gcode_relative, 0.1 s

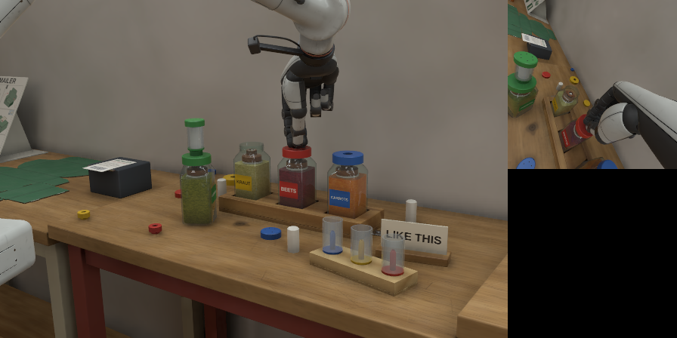R 564 -458 169, 9 3 -100, 94 34 9, 0, tips 21 64 174, 32 73 178, 9 71 177, -14 58 83, -30 58 75. Base. Camera -568 -695 393, 93 27 -24, 27 -96 -3

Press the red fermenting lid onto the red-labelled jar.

G91 G1 X0.2 Y0.3 Z4.3
M100 (thumb) -0.5 -2.4 1.9
M100 (index) 0.1 1.6 1.3
M100 (middle) 0.4 1.9 1.2
